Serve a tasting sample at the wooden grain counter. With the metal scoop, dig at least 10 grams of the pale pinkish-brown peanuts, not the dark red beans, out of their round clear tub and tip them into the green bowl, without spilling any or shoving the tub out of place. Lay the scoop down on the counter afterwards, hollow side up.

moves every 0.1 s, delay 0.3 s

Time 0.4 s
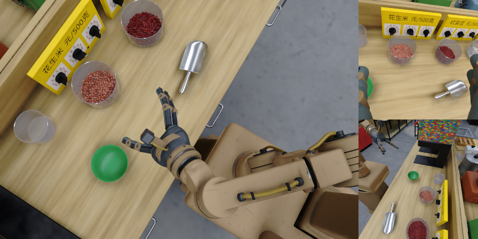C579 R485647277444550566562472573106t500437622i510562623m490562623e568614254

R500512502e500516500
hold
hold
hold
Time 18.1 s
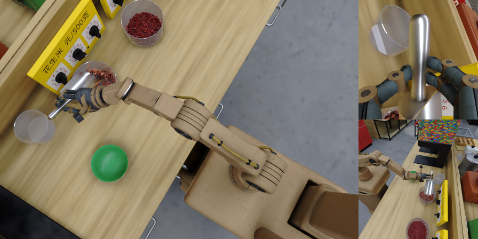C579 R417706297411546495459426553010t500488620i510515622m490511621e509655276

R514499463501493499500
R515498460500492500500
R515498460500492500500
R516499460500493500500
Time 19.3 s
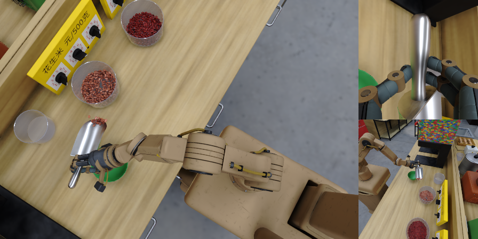C579 R433707251417552477444423531010t500488620i510515622m490511621e515638258

R514506463499493500500
R513507465499494500500
R511506469499495500500
R509505476500496500500
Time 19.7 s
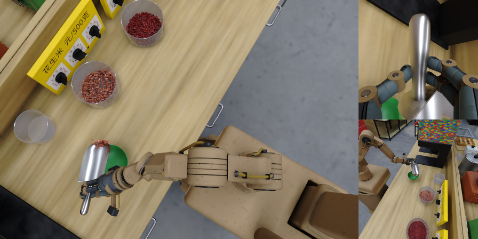C579 R440709233421552467440424524010t500488620i510515622m490511621e516637252

R505503487
hold
hold
hold
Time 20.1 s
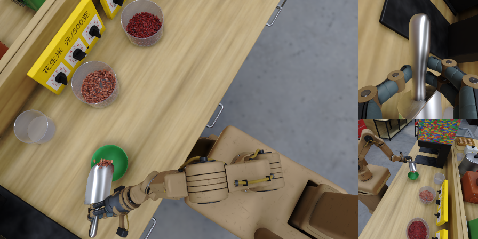C579 R444712219424552461438424520010t500488620i510515622m490511621e515637245

hold
hold
R499499500
hold
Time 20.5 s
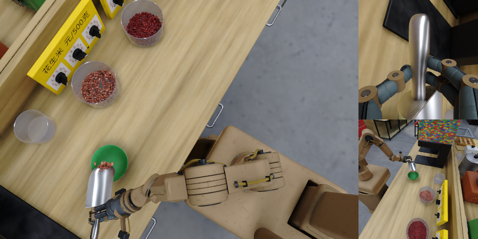C579 R445713218424552461438424519010t500488620i510515622m490511621e515637245

hold
hold
R500494502495500499500
R500488503489500498500
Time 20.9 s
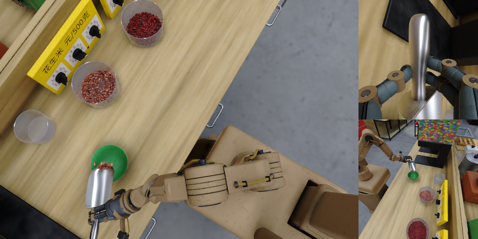C579 R444713218424552461438424519010t500488620i510515622m490511621e515638245

R499485505485500497500
R499484507483500497500
R499485509482500497500
R499486510482500497500
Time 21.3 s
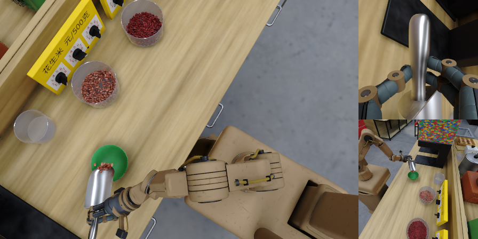C579 R444709218425549455437428527010t500488620i510515622m490511621e516637246

R499487511482500497500
R498487513481500497500
R498488515481500497500
R498489516482500496500
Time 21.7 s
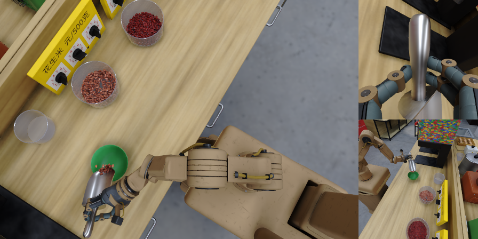C579 R444702222427536442434443548010t500488620i510514622m490511621e515637253

R497489517482500496500
R497489518482501497500
R497490519482501497500
R497491519482500497500
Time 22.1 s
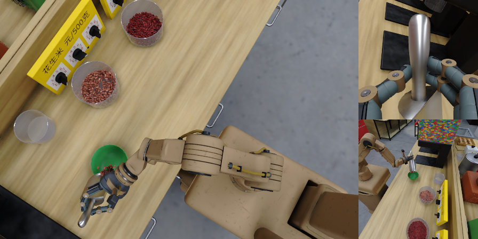C579 R443697228429522434431462561010t500488620i510514622m490511621e513640260

R497493520481500497500
R497494521481501497500
R497496521482501497500
R497497521482500497500
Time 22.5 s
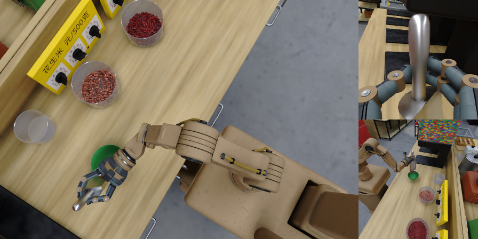C579 R442693235429508430430481569010t500488620i510514622m490511621e512643265

R497498521482500497500
R497500521483501497500
R497501521484501497500
R497501520485500497500
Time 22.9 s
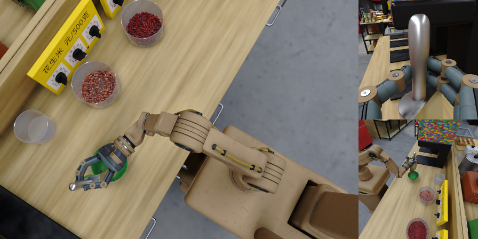C579 R441691244429492430430504571010t500488620i510514622m490511621e509651271

R497501520486500497500
R497502520486501497500t500523487i500479490
R497503519486501497500
R497505518485501497500
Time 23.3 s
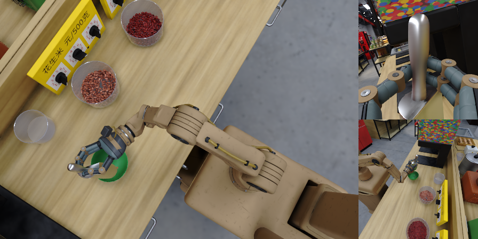C579 R439691253428478434430524568010t500488620i510514622m490511621e507659276

R498506518485501498500
R498506518486501498500
R498507517486500497500
R498508516486500497500
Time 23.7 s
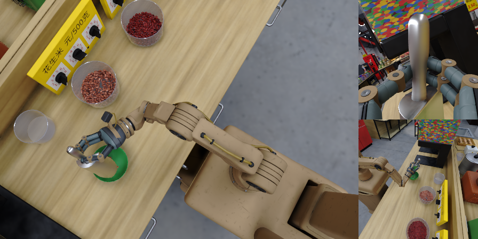C579 R438693262427467441432541561010t500489620i510514622m490511621e506666279

R498508514487501498500
R498506511490501498500
R500503507494500498500
hold
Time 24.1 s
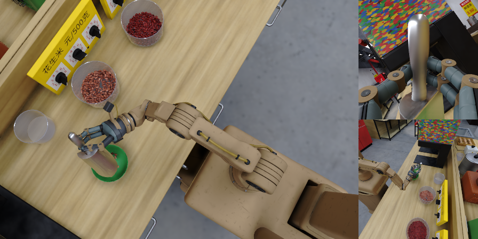C579 R437696269425457450434556550010t500489620i510514622m490511621e506678281

hold
hold
hold
hold
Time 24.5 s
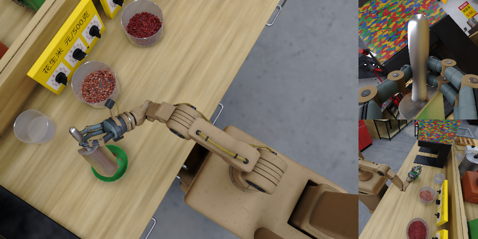C579 R437697271424456452435560547010t500489620i510514622m490511621e506679282

hold
hold
hold
hold
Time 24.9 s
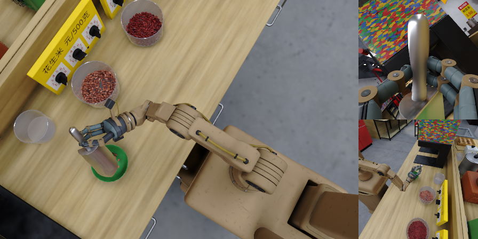C579 R437697271424456452435560547010t500489620i510514622m490511621e506679282

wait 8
Rm500482490
hold
hold
hold
hold
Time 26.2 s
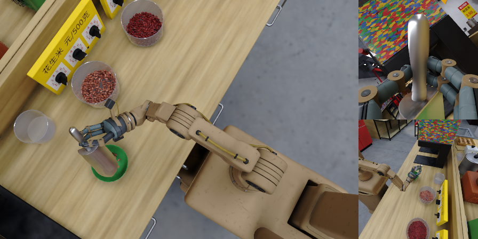C579 R437697271424456452435560547010t500489620i510514622m490511621e506679282

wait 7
R495502505497501497500
R491504511494502492500
R489506514492502489500
R487507516490502488500
R487509516490503487500
